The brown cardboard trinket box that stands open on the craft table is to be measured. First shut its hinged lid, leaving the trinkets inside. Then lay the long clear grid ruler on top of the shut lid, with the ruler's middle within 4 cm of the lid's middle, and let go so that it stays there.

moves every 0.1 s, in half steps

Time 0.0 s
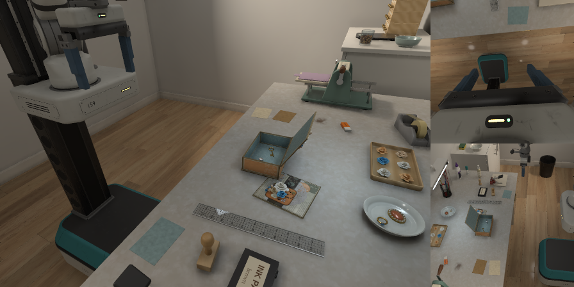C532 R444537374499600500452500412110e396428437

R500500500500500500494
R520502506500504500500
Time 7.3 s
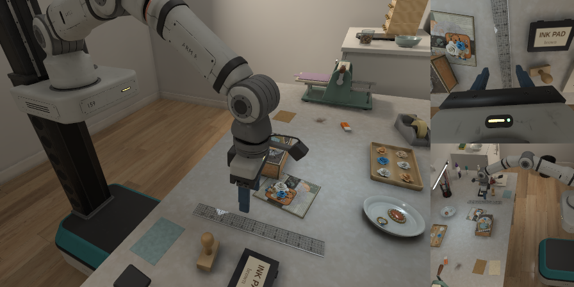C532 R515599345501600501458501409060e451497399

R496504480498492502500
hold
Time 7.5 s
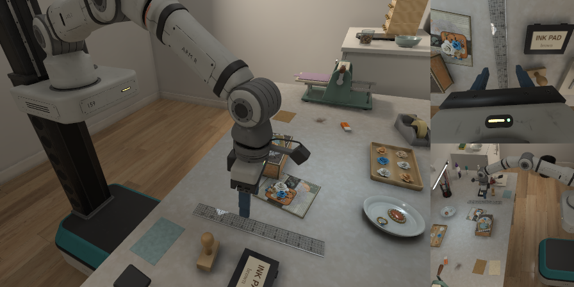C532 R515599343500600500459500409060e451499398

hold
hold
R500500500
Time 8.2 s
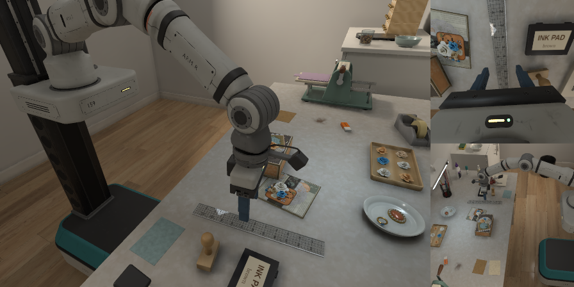C532 R514605343500600500458500409060e452501398

R498586504500502500500
R498574502
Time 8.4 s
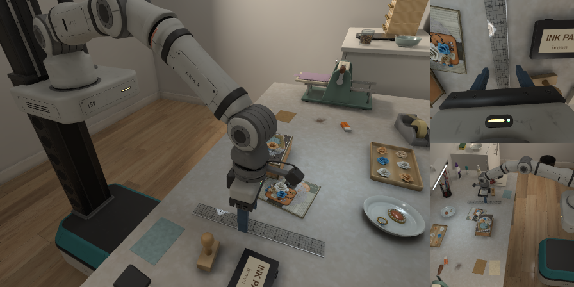C532 R514613344500600500458500409060e453507397

R500550502
R500526500
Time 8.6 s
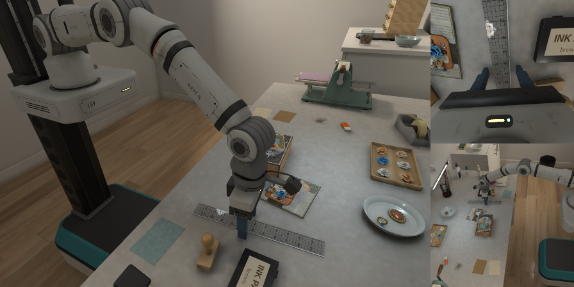C532 R514618344500600500458500409060e453511397

R500510500
hold
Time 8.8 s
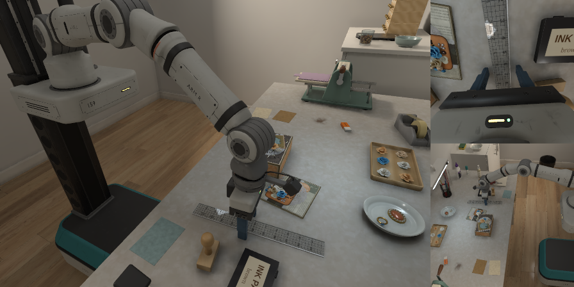C532 R514618344500600500458500409060e453512397

hold
R500504500502500500460
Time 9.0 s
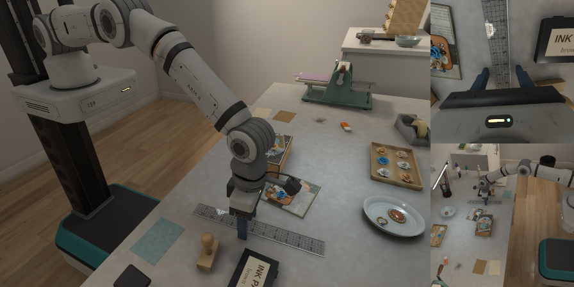C532 R514618344500600500458500409060e453512397

R500504500502500500460
R500504500500500500460
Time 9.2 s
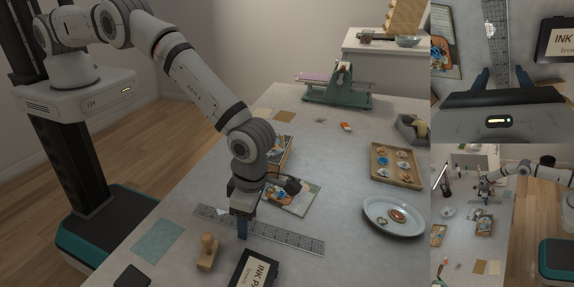C532 R514618344500600500458500409055e453513397

hold
R500504504500500498460
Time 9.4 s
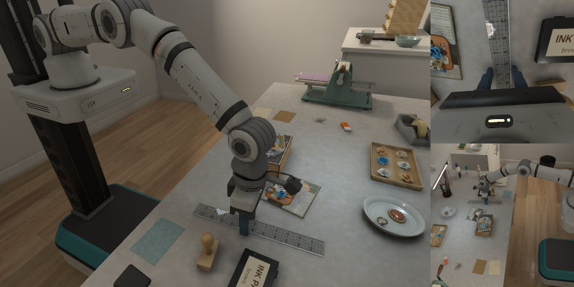C532 R514618344500600499458499409038e454512397

R498504498502500498460
R496504496502500500490
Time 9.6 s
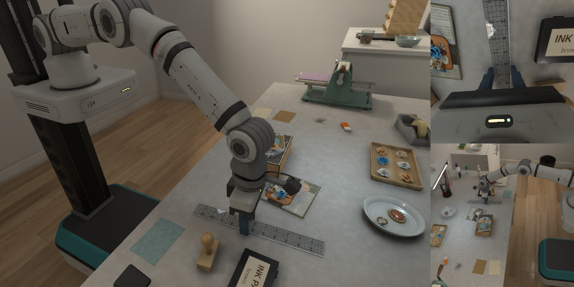C532 R514618344500600500458500409037e453512397

R498506500502500500490
R498494502500500500490
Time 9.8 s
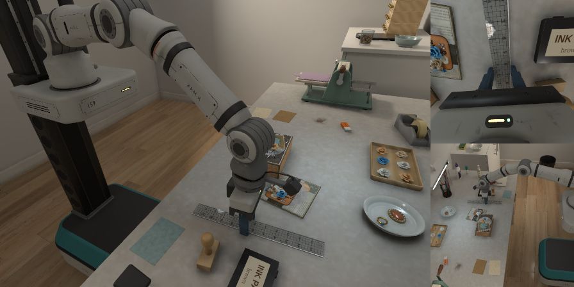C532 R514618344500600500458500409037e453512397

R500470504
R506436514
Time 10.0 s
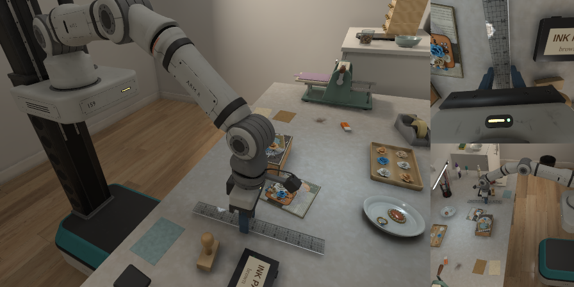C532 R514615344500600500458500409037e453510397

R512406536
R519398560500502502500
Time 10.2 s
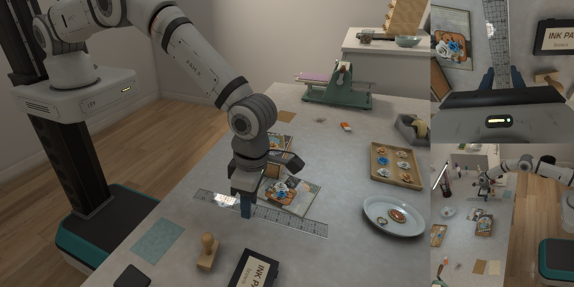C532 R516605348501600500458500409037e453502399

R527406586498502502500
R533424602498502502500
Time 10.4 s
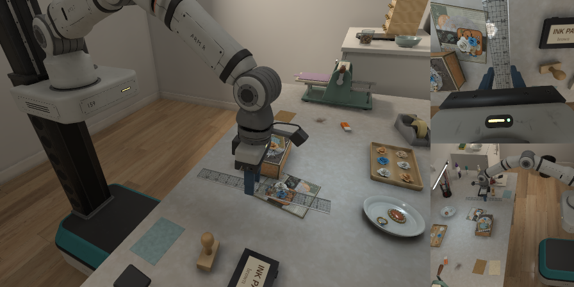C532 R519596358500600499457499410037e454492404

R537442614496502504500
R538458619496502504500
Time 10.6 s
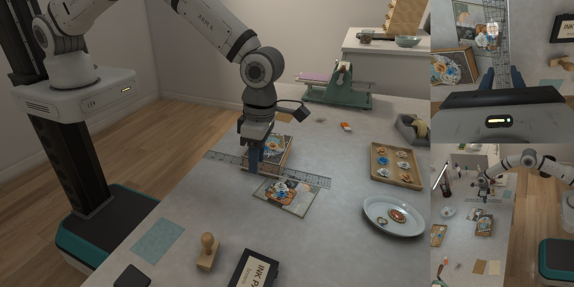C532 R522591369498600497456497410037e455485411

R540472623494502504500
R540480625494502502500
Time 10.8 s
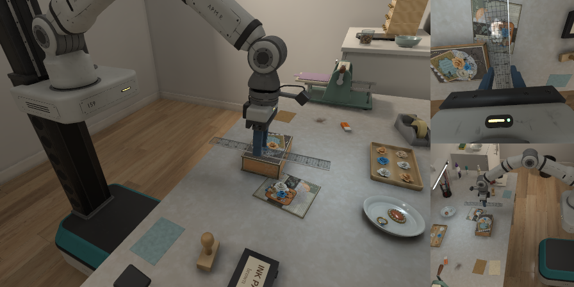C532 R527588381497600495456494411037e457481419

R540488627494502502500
R540500627496502504500
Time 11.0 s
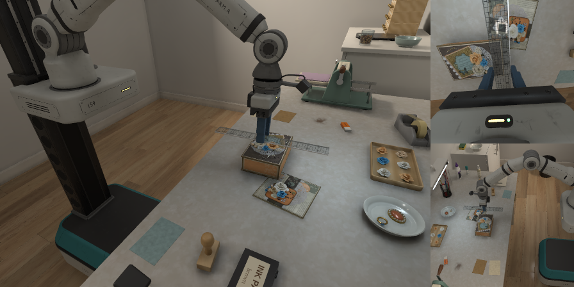C532 R531587394497600492455492411037e459478426

R540510627496502504500
R538524617
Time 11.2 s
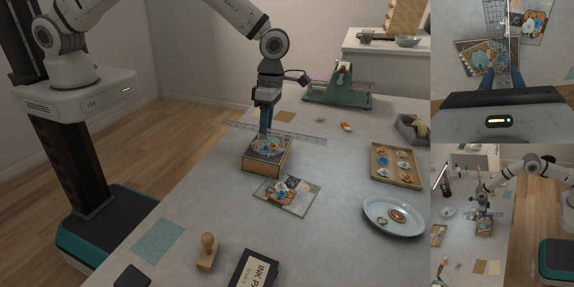C532 R535589407495599491455490411037e462479434

R533538596
R521542566
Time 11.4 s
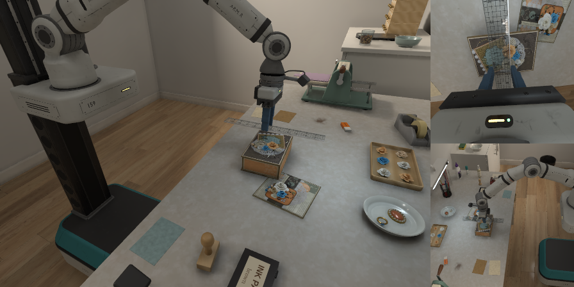C532 R538593416495599491455489411037e465481439

R512534534
R504518512
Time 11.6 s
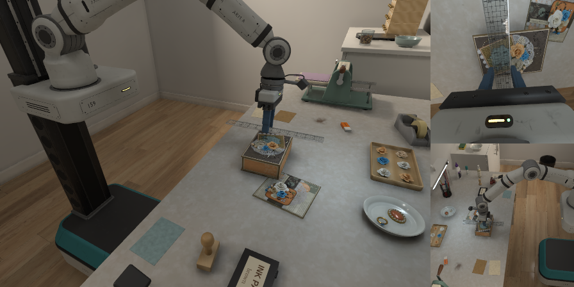C532 R539596418495599491455490411037e467484441

hold
hold
hold
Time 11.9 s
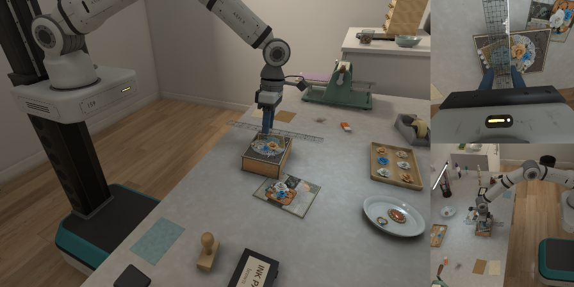C532 R539596419495599491455490411037e467484441

R500518500
R500536500
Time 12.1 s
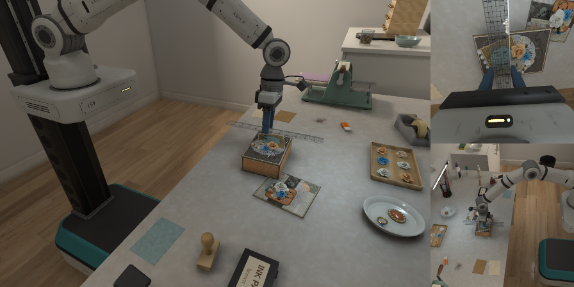C532 R539597418495600491455490411037e467485441

R500540500
R502526500
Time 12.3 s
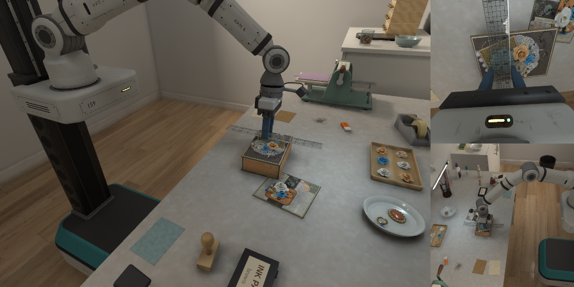C532 R539602418495599491455490411037e468488441

R500510500
hold
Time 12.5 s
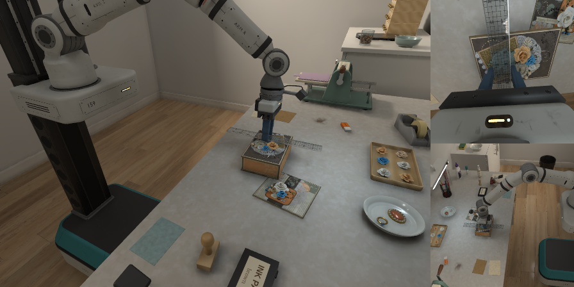C532 R539603418495599491455490411037e469489441

hold
hold
R500500500500500500510
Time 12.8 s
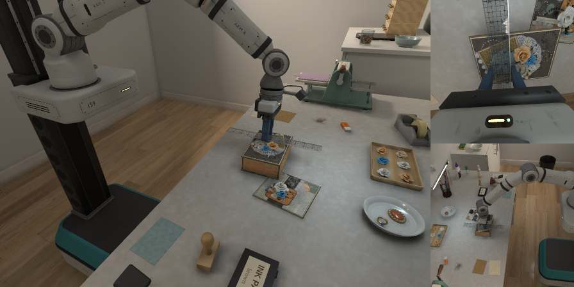C532 R539603418495599491455490411037e469489441

hold
hold
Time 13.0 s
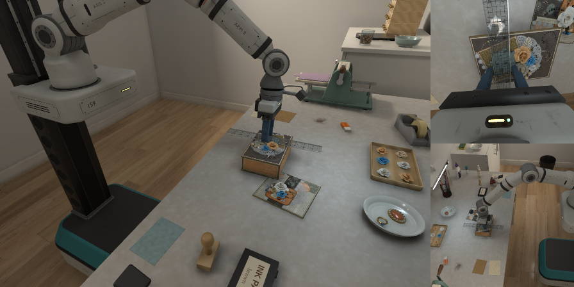C532 R539603418495599491455490411047e469489441

hold
R500488500
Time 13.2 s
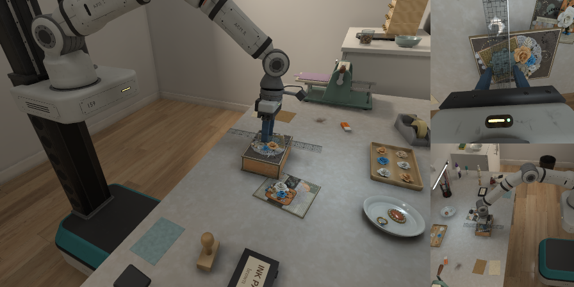C532 R539603418495599491455490411047e469489441

R498466500
R494438502500500500524
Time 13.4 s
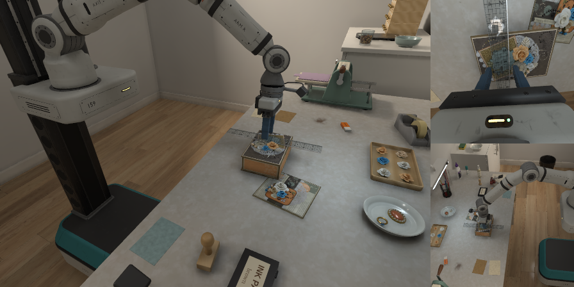C532 R539599418495599491455490411051e468487441

R488412504504500498500
R478398508508500496540
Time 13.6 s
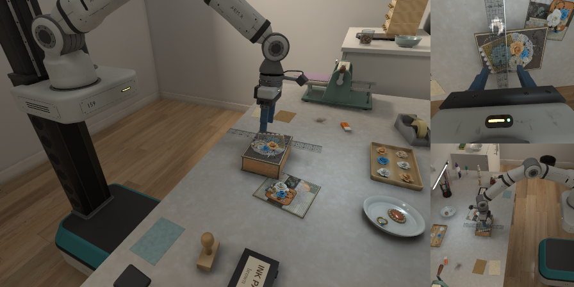C532 R538590419496600493455492411069e466481441

R466396512512500494500
R460414513512500494526
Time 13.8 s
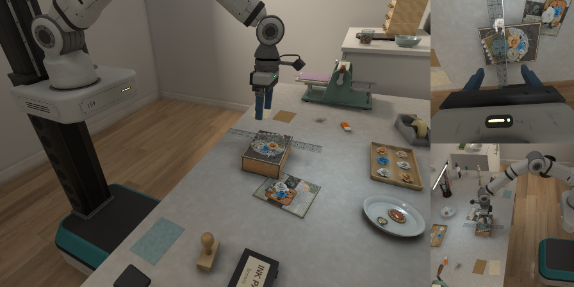C532 R534580420499600497454497411087e461472441

R464438512510500496500
R474464508
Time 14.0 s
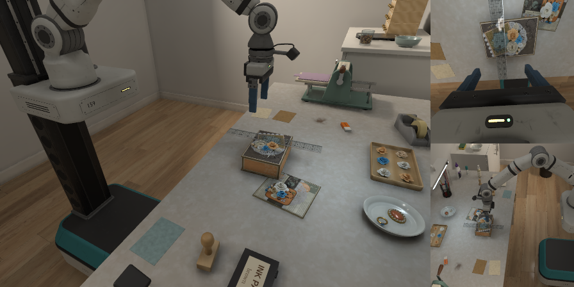C532 R531574421500600500455500411100e456465441

hold
hold
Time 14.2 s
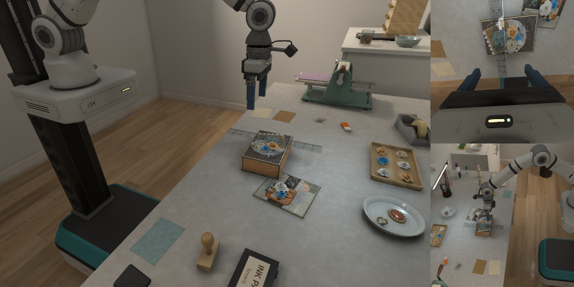C532 R530573422500600500455500411100e454463442

hold
hold
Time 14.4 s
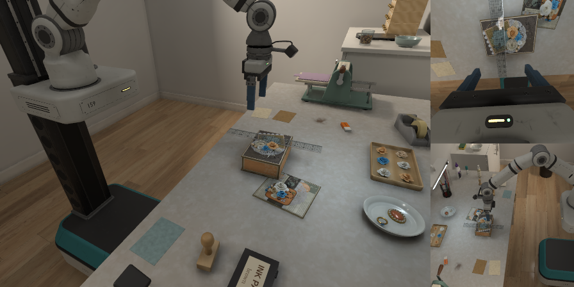C532 R530573422500600500455500411100e454463442

hold
hold
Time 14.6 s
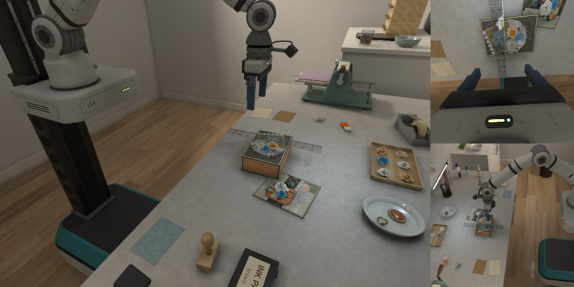C532 R530573422500600500455500411100e454463441

hold
hold
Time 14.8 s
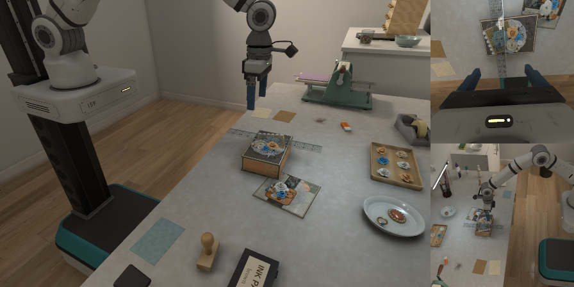C532 R530573422500600500455500411100e454463442

hold
hold
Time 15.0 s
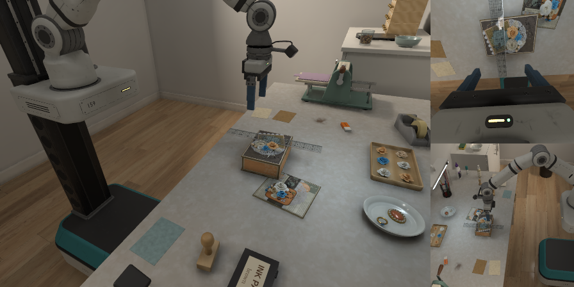C532 R530573422500600500455500411100e454463442

done
